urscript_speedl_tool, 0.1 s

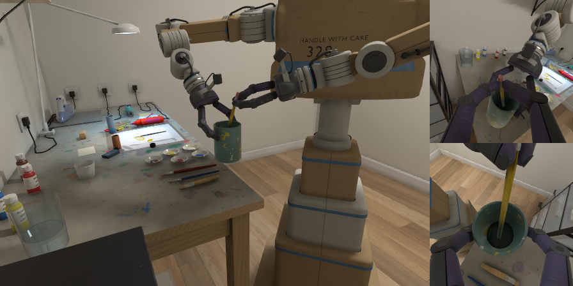R 20 225 682, 50 76 -43, -65 0 -76, 68, tips 0 -45 146, 0 40 143. L 52 133 651, -94 29 18, 11 -26 96, 1, tips 0 9 146, 0 -9 146. Camera 1185, -2 35 94, 100 5 0

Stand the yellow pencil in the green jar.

speedl(in_tool([0.000, 0.000, 0.000, 0.00, 0.00, 0.00]), a=5) # right
rq_move(148) # right
set_thumb([0.000, 0.000, 0.000]) # right
set_index([0.000, 0.000, 0.000]) # right
speedl(in_tool([-0.048, -0.003, 0.022, 0.00, 0.00, 0.00]), a=5) # left
rq_move(255) # left
set_thumb([0.000, 0.000, 0.000]) # left
set_index([0.000, 0.000, 0.000]) # left
